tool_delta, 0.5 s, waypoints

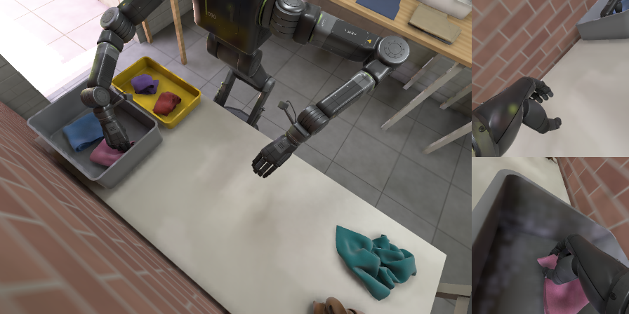R -386 868 445, 1 100 -2, 47 -2 -88, 7, tips 15 31 124, 15 63 125, 6 44 72, -10 41 64, -21 39 57. L 146 720 316, -16 98 -12, 79 20 58, 50, tips 15 -15 124, 21 -79 125, 4 -80 126, -13 -79 121, -27 -82 109. Base. Camera 892, 6 90 42, 100 -7 0

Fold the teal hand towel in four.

R501509487487501495510t500491500i500508500m500500503r500500502l500500502 L500500500500500500501t500500500i500501500m500500500r500501500l500501500 B500500500
